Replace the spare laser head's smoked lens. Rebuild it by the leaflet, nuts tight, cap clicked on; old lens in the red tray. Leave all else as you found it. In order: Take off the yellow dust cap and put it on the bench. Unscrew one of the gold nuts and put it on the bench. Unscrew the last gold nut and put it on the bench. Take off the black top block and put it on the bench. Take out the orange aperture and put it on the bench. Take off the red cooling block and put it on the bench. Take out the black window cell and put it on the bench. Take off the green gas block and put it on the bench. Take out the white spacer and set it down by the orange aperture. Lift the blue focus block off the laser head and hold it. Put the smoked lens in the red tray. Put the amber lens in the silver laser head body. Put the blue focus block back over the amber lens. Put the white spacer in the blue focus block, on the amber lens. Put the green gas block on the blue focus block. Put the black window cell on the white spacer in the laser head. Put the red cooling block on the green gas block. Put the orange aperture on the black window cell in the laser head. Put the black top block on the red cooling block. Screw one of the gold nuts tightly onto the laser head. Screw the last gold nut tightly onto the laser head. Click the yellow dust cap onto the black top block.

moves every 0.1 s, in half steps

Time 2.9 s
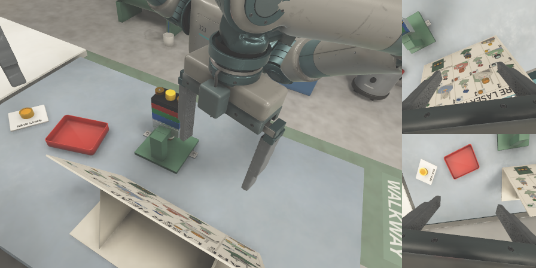C547 R408582363500600500574500433128e434540440 L513590320500600500574500433128e593540345

R500498504 L500498504
R512502507500506500500
R528506513500514500500e489488523
R555512523500526500500
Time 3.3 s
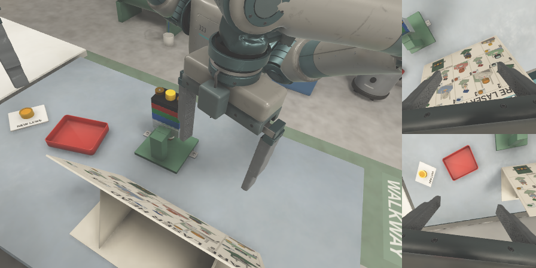C547 R411583363500600501571500429128e434539442 L513590320500600500574500433128e593540345

R579518531500536500500
R597522536500544500500e492454559
R605524539499548498500e494458554
R607524538499548498500 L501498502
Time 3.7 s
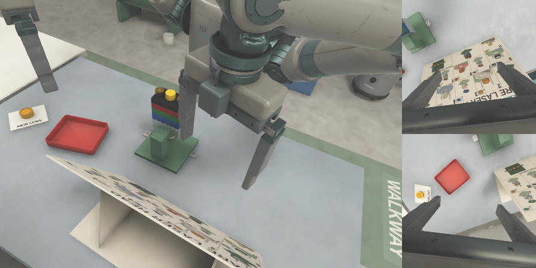C547 R426587368499600500551501414128e432530452 L513590320500600500574500433128e593540345

R606524538499548498500
R606524538499548498500
R606524538499548498500e540458528
R605524539499550498500e533468522
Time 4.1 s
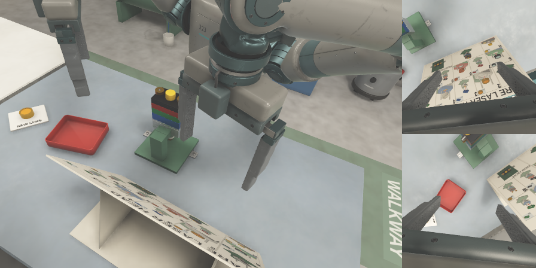C547 R444592374499600500526500403128e436523459 L513590320500600500574500433128e593540345

R605524539499550498500e530474517
R604524537499550498500e533476513
R604524537499548498500e547470511
R606526536501548497500e543476506
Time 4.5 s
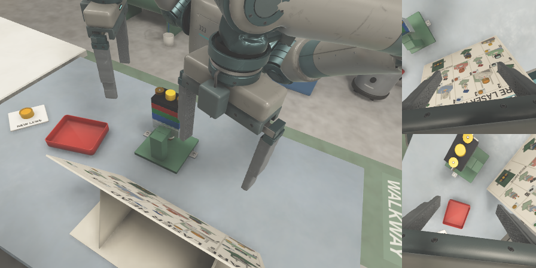C547 R461596380499600500497500400128e443517463 L513590320500600500574500433128e592540345

R606524538501548497500e541480503
R606524536499548498500e546480503
R604524537500548500500e544482499
R594522535500544500500e539486497
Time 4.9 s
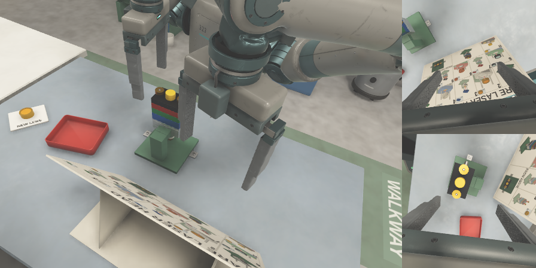C547 R479600385499600500470500405128e451513464 L513590320500600500574500433128e592540345

R581518530499538498500
R554512521499526498500
R528506513
hold
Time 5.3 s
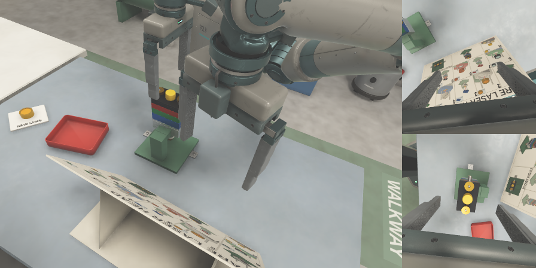C547 R488603388500600500456500410128e457511464 L513590320500600500574500433128e592540345

hold
hold
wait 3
R500496504
hold
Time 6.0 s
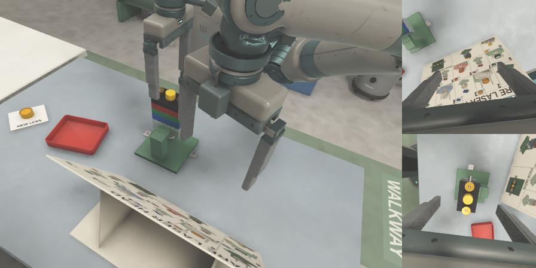C547 R488603388500600500456500410128e456511465 L513590320500600500574500433128e592540345

hold
hold
R500500504500500500460
R500510504500500500460
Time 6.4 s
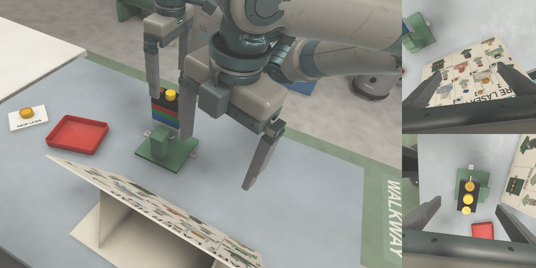C547 R488602389500600500456500410110e456511465 L513590320500600500574500433128e592540345

R503524505500500500460
R503544505500500500460
R503556507500498500474
R503554505e501512478
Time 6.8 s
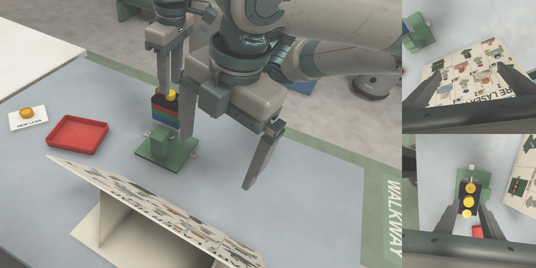C547 R488608389500600500456500410044e456512463 L513590320500600500574500433128e592540345

R502540504
R502522504
hold
hold
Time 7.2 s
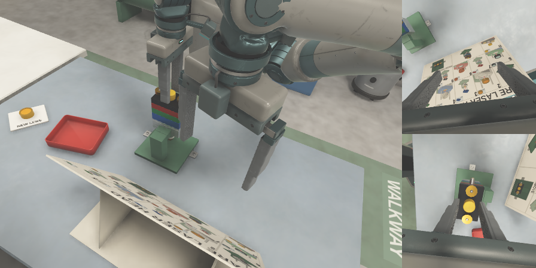C547 R488614389500600500457500410044e456513461 L513590320500600500574500433128e592540345

hold
hold
R499498503500500500460
R499498503500500500460
R499498503500500500471
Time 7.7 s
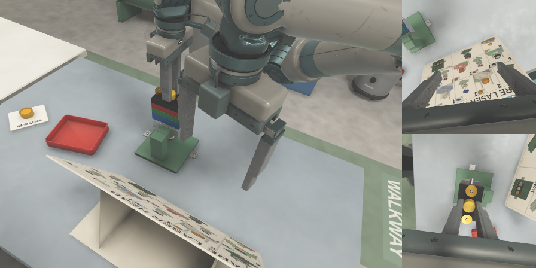C547 R488614389500600500457500410026e456513461 L513590320500600500574500433128e592540345

hold
R500488504
R500468504
R500434504 L497498512500504500500
R502402504e504484527 L493502528500508500500
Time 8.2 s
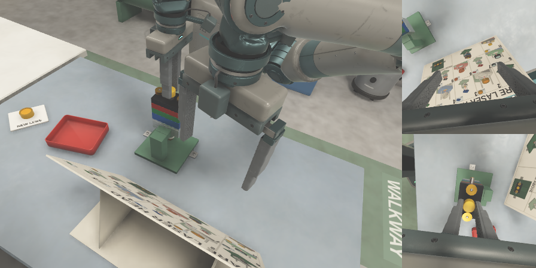C547 R488610389500600500457500410026e456512463 L513590320500600500574500432128e592540345

R489398510e497484532 L486508551500518500500
R466422521e477490535 L479514578500528500500
R439472535e436508533 L474518601500538500500
R418522546e411520531 L467520613500542500500
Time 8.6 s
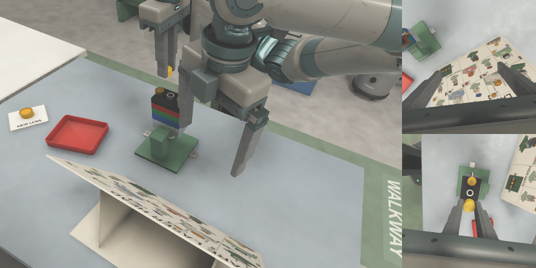C547 R484596391500600500457500410026e453510469 L510592330500600500564500423128e592539346

R403558552e407526533 L467522617500544500500
R398574555e415524536 L467524617500544500500
R399578554e423524539 L471524617500544500500
R400576556e420530538 L471522617501544502500
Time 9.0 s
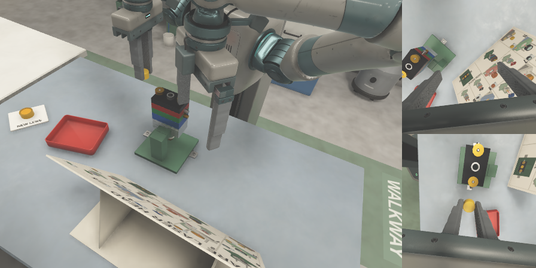C547 R468607400500600500457500410026e438514476 L505596349500600499542499409128e589537347

R399578557e403546537 L470524618503544501500
R399578557e399554539 L468524619503544501500
R399578557e402558540 L467524617502544499500
R399578557e399568543 L467524617502544499500
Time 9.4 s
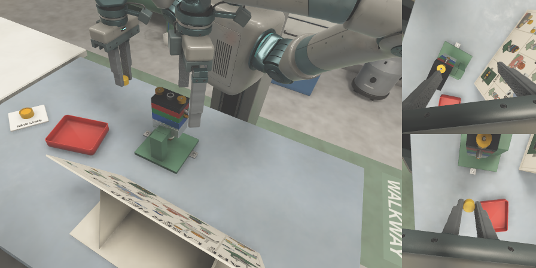C547 R451620408500600500457500410026e422521482 L499601368500600499518499402128e582534348

R399578557e401574547 L473520606502540499500
R399578557e394590552 L480516585503532501500
R399578557e394600557 L486510555503520501500
R400578556e400606560 L494504529503510501500
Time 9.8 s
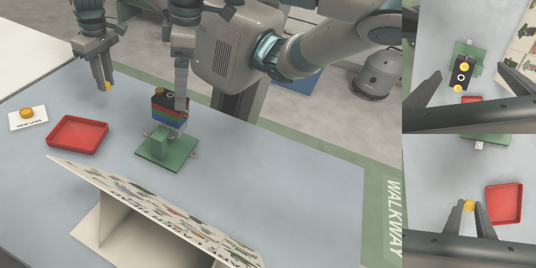C547 R434634418501600500457500410026e405535492 L495604383500600500498500400128e574531350

R407584551e410610558
R416592546e424608549
R437600536e437606530
R464604522e447600510
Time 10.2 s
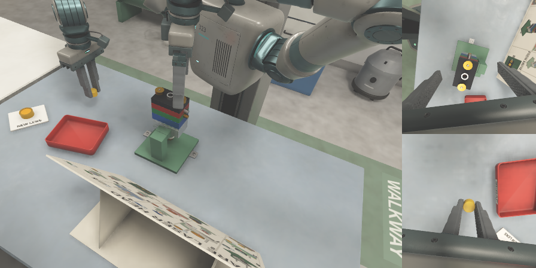C547 R419649425501600500457500410026e391553501 L495604385500600500497500400128e573531351

R485594509
R497572504
R503544501
hold
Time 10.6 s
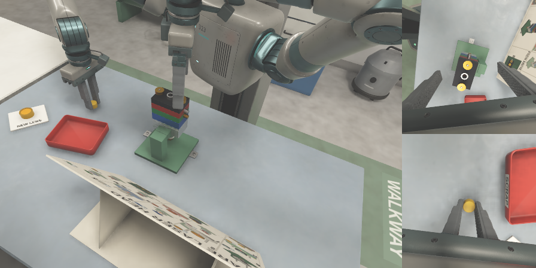C547 R417662427500600500457501410026e386564499 L495604385500600500497500400128e573531350

R503506501
hold
hold
hold
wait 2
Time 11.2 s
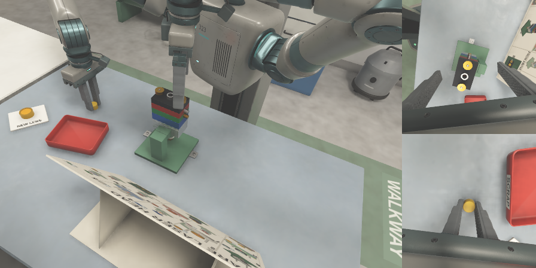C547 R417663427500600500457500410026e386564499 L495604385500600500497500400128e573531350

L504498503
hold
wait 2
R503500501500500500518 L501498502
hold
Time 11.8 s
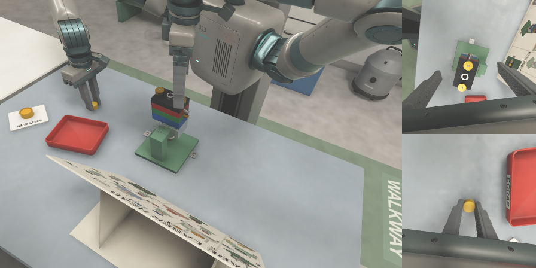C547 R417663427500600500457500410038e386564499 L495604385500600500497500400128e573531350

hold
hold
L503500501498502501460
L504508503498510501460
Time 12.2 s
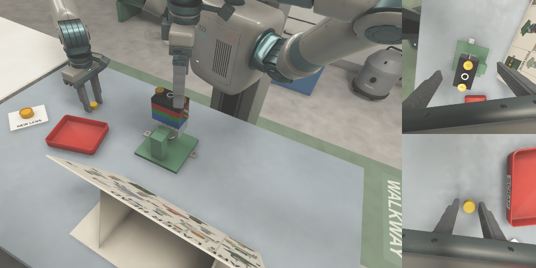C547 R417663427500600500457500410044e386564499 L495604385500600500496500400110e573531351

R500498500 L504518503500522500460
L504528505500532500460
L504534505500538500460
L504536505500530500480e483540468
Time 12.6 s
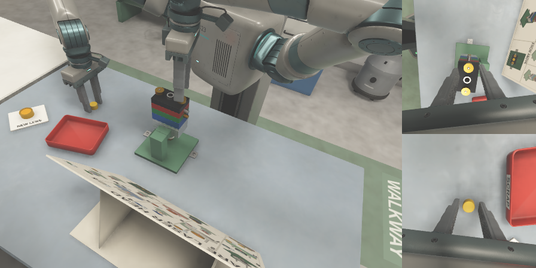C547 R417663426500600500457500410044e386564499 L496609385500600500479500402036e571534348

L504532505500518500500e483540468
L504520503
L503510501
hold
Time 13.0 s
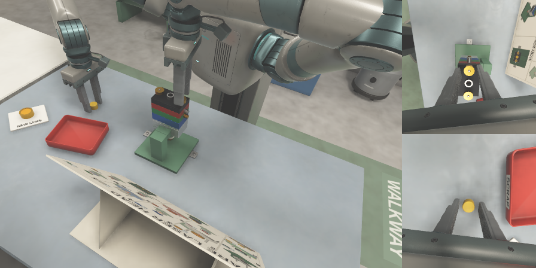C547 R417663426500600500457500410044e386564499 L496612385500600500474500404036e570538344

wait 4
R503498501
hold
hold
R502480499
R502458499500502500500 L501500502500492500464
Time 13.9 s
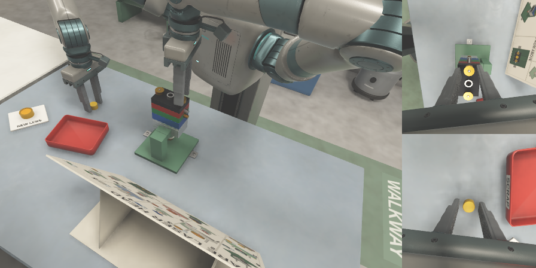C547 R417662426500600500457500410044e386564499 L496612385500600500474500403036e569539344

R504422500500508500500 L501500502500454500500
R511398504500514500540e522448523 L503500501500410500500e507468525
R518392505500526500540e525440521 L504500503500374500500
R523404507500536500540e527442516 L501498502500360500500
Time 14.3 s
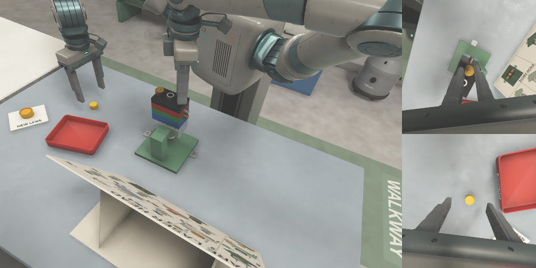C547 R419647427500600500448500414089e389557503 L496612385500600500523500403022e571534347

R526422508500542500520 L501498502500356500500e511444552
R528432507500546500500 L501500502500354500500e511442557
R528438509500546500500 L501500502500354500500
R528440509500546500500 L501500502498354501500e506440568
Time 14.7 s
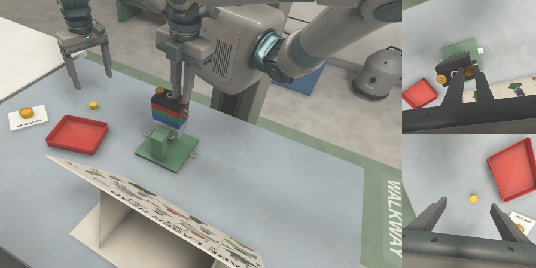C547 R423635428500600500428500431100e393548505 L496612385500600501588500452022e573525356

R528442509500546500500 L501500502498354501500e502438574
R528442507500546500500 L502500504498354501500e499436582
R528442507500546500500 L502500504500354500500e494438587
R528442507500546500500 L502500504500356500500
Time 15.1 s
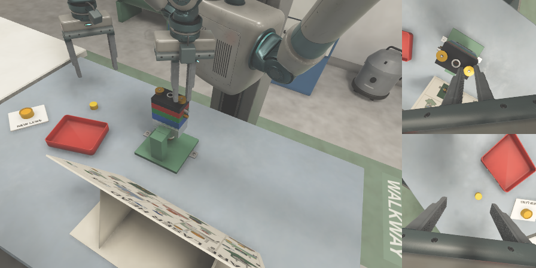C547 R427626429500600500412500452100e398541507 L496612385500600500594500533022e574514369

R526444508500544500500 L501500502500360500500e488458568
R526446508500542500500 L501500502500364500500e491478537
R526446508502542499500 L501500502500366500500e492492515
R526446508502542499500 L501500502500366500500e494498505
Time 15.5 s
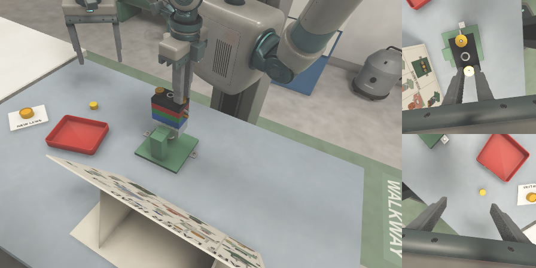C547 R432617430500600500403500476100e403534508 L496612385500600500543500590022e573509378

R526446508500542500500 L501500502500368500500e495502498
R526448508500542500500 L501500502500368500500e495504494
R526448508500540500500e521478508 L501500502500368500500e495504494
R526448508500542500500e513486505 L501500502500368500500e494502496
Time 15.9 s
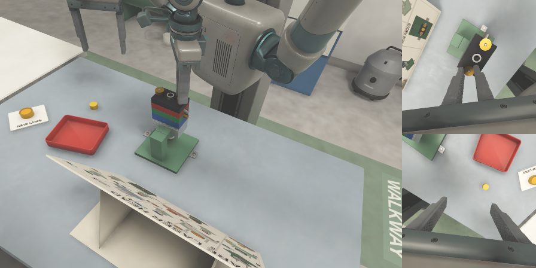C547 R436608431500600500400500500100e408528510 L496612385500600500468500595022e573509378

R526448508500540500500e514486507 L501500502500368500500e496500500
R523454507500536500500 L501500502500368500500e496500500
R520460506500534500500e512488501 L501500502500368500500e496502495
R512474503500544500500e504496498 L501500502500368500500e496502495
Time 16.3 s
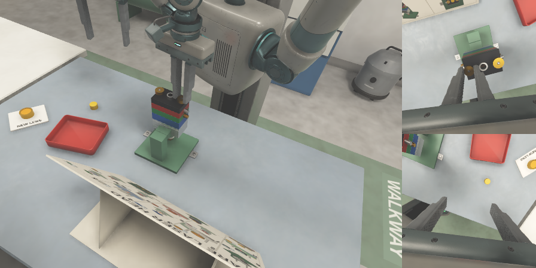C547 R439601432500600500402500521100e411526512 L496612385500600500412500547022e573509379

R505486502500558500500e496502497 L501500502500368500500e496502497
R503496501500582500500e501500497 L501500502500368500500e496500500
R503498501500604500500 L501500502500368500500e496502495
R503498501500622500500 L501500502500368500500e496502495
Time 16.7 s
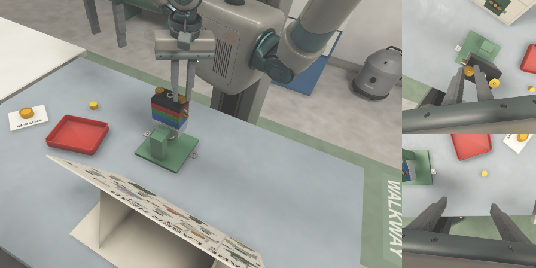C547 R439600432500600500423500564100e412525512 L496612385500600500404500473022e573509379

R501498502500630500500 L501500502500368500500e492492517
R501498502500634500500 L501500502500388500500
R501498502500638500500 L501500502500426500500e491490522
R501498502500632500500e559456503 L502500504500488500510e500518467
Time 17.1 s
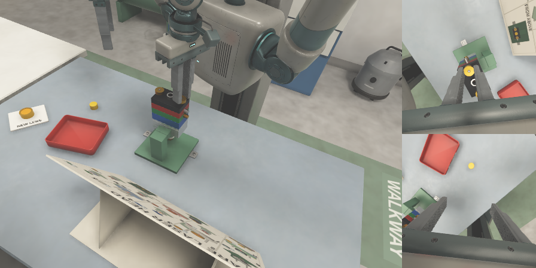C547 R439600432500600500490500600100e421517514 L496612385500600500435500424022e572507383

R503498501500616500500e527480501 L502500504500554500509e508554404
R502498499500586500500e496502497 L503500501500606500500
R502500499500550500500 L501500497500634500500
L501498497500644500500
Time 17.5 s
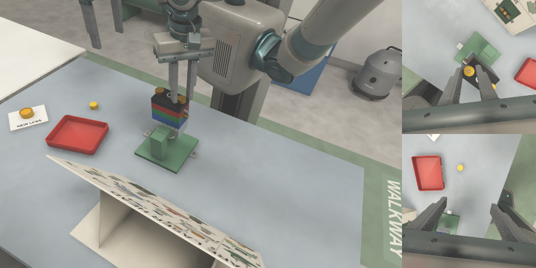C547 R439600431500600500537500593100e424515514 L496613385500600500404500471031e573516367

L501498502500646500500
L502498504500644500500
L503498501500644500500e488562433
L503500501500644500500
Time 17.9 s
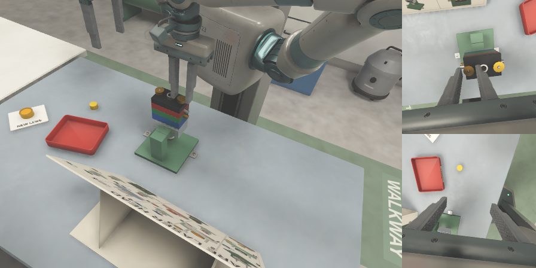C547 R440600432500600500538500593100e424515514 L496612385500600500414500552031e572527354

L501500502502646499500e487560444
L501500502502646499500
L501498502500646500500e482558453
L501498502500644500500
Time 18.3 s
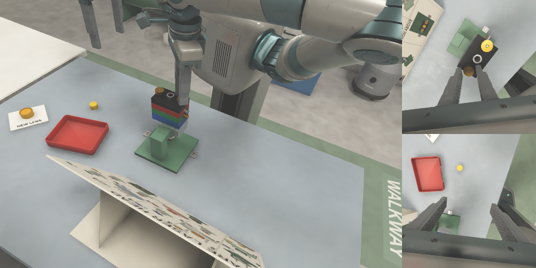C547 R439600432500600500537500593100e424515514 L496612385500600500481500598031e570537346

L503498501500644500500e481554460
L503500501500644500500
L503500501500646500500
L501500502500646500500e476556467
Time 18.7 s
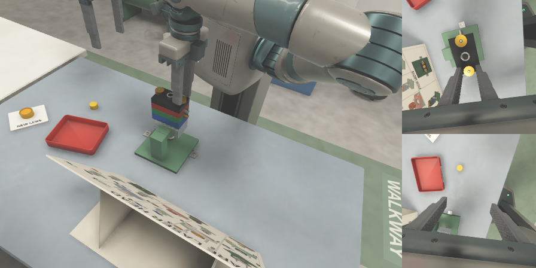C547 R439600432500600500537500593100e424515514 L496612385500600500560501580031e567546339

L501500502502646499500
L501498502500646500500e475552474
L501498502500646500500
L501498502500646500500e470550479
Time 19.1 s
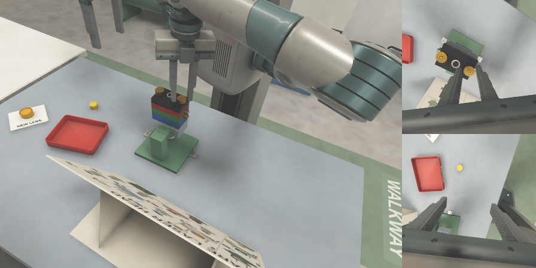C547 R439600432500600500537500593100e424515514 L496612385499600500600501508031e563555334

L501500502499644498500
L501500502499644498500
L501500502500644500500e467556482
L501500502500624500500
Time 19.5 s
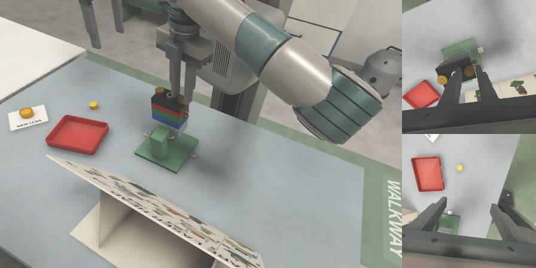C547 R439600432500600500537500593100e424515514 L496612385500600500573500432031e558564331

L503498501500580500500
L504498503500518500469
L502498504499446498500e510478506
L502498504499394498500
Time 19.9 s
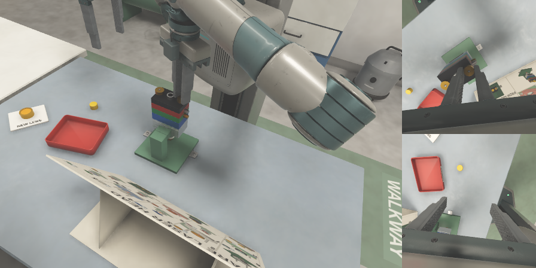C547 R439600432500600500537500593100e424515514 L496612385500600500569500427023e556566330

L501498502500366500500e528448518
L501498502500356500500
L502498504500354500500
L502498504500354500500e526448523
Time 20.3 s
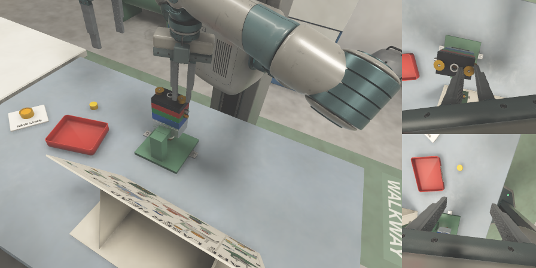C547 R440600432500600500537500593100e424515514 L496612385500600500599500490023e561558333

L502498504500354500500
L501500502500354500500
L501500502500354500500e522450527
L501500502500356500500
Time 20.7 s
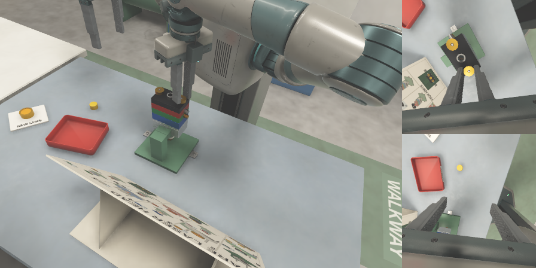C547 R440600432500600500537500593100e424515514 L496612385500600500566500575023e566549337

L501500502500356500500e521444534
L501500502500354500500
L501500502500354500500
L501500502500354500500e515444541
